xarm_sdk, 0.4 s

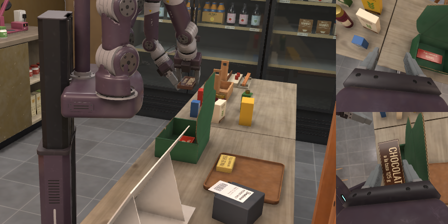R 332 93 1114, 17 49 -86, 94 -33 0, 57. L 341 366 1018, 62 -17 -77, -26 -96 0, 70. Base. Camera 65 -1439 1510, 12 94 -32, 99 -11 6
right.set_servo_cartesian([331.6, 92.6, 1114.4, 179.9, -31.2, 70.7])
right.set_gripper_position(517)
left.set_servo_cartesian([340.8, 366.3, 1017.8, -179.7, -39.9, -15.4])
left.set_gripper_position(635)
base.move(0.0, 0.0, 0.0)

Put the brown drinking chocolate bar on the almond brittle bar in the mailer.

right.set_servo_cartesian([320.4, 107.8, 1013.0, 179.8, -31.5, 68.9])
right.set_gripper_position(329)
left.set_servo_cartesian([340.9, 366.1, 1017.8, -179.7, -39.9, -15.5])
